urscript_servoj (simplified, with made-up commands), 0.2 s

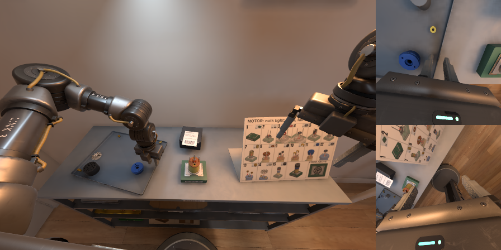R joints 150 41 -113 133 -74 44 -141, 360 -267 339, 0 0 -100, -64 -77 0, 110. L joints 103 29 -117 122 -66 -1 -8, 437 207 53, 0 0 -100, -14 -99 0, 26. Torso joints 687. Base. Camera 133 9 590, 73 8 -67, 11 -99 0
right: servoj([2.6098, 0.7201, -1.9661, 2.3195, -1.2872, 0.7733, -2.4684])
right: rq_move(0)
left: servoj([1.7891, 0.5058, -2.0478, 2.1254, -1.1596, -0.0249, -0.1455])
left: rq_move(195)
set_torso([0.687])
set_base([0.000, 0.000, 0.0000])

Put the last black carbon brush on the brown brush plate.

left: servoj([1.7586, 0.4931, -2.0526, 2.1313, -1.1508, -0.0593, -0.1304])
